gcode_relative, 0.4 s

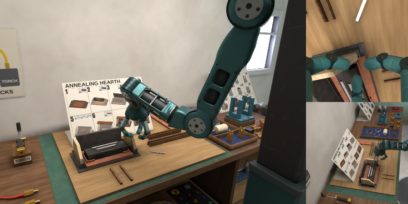R 435 138 899, 5 -1 -100, -69 72 -5, 27, tips 0 -22 137, 19 11 137, -19 11 137. Base. Camera -322 524 1320, 82 -49 -30, -51 -86 3

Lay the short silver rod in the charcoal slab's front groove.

G91 G1 X-27.6 Y-65.7 Z-44.7 A0.7 B2.3 C5.5 S27.2
